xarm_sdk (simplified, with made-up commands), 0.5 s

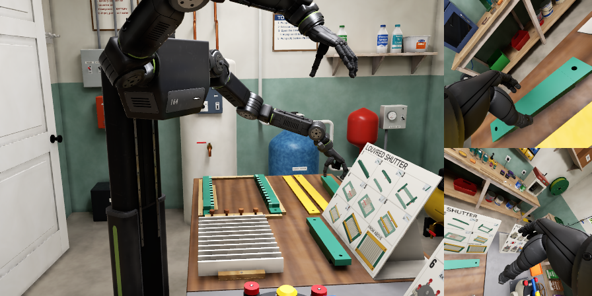R 570 2 511, 0 0 -100, 100 0 0, 81, tips 13 -10 103, 18 89 104, 3 90 105, -11 90 102, -24 88 86. L 444 581 78, -12 -6 -99, -87 -48 13, 57, tips 12 -4 104, 20 -74 105, 5 -74 105, -9 -34 56, -18 -33 50. Base. Camera 820 -969 539, -49 84 -21, 86 50 -2
right.set_servo_cartesian([569.7, 2.4, 511.2, -179.9, 0.1, 90.0])
right.set_gripper_position(850)
right.move_thumb(12.5, -10.3, 103.3)
right.move_index(17.8, 89.0, 104.3)
right.move_middle(3.3, 89.6, 105.3)
right.move_ring(-10.6, 89.9, 102.2)
right.move_little(-23.7, 87.8, 85.8)
left.set_servo_cartesian([443.7, 581.4, 77.8, 172.3, 0.1, -61.4])
left.set_gripper_position(606)
left.move_thumb(12.3, -4.1, 104.2)
left.move_index(19.9, -74.2, 104.9)
left.move_middle(5.4, -74.1, 105.0)
left.move_ring(-8.5, -33.5, 55.6)
left.move_little(-18.1, -32.9, 50.1)
base.move(0.0, 0.0, 0.0)

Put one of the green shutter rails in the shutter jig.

right.set_servo_cartesian([568.7, 2.1, 511.6, -179.9, 0.1, 90.0])
left.set_servo_cartesian([447.4, 581.6, 75.6, 172.4, 0.2, -61.5])
left.set_gripper_position(608)
left.move_thumb(12.5, -4.0, 104.0)
left.move_index(19.8, -74.3, 104.9)
left.move_middle(5.3, -74.3, 105.0)
left.move_ring(-8.5, -33.5, 55.5)
left.move_little(-17.9, -32.9, 50.2)
base.move(0.1, 0.0, 0.0)
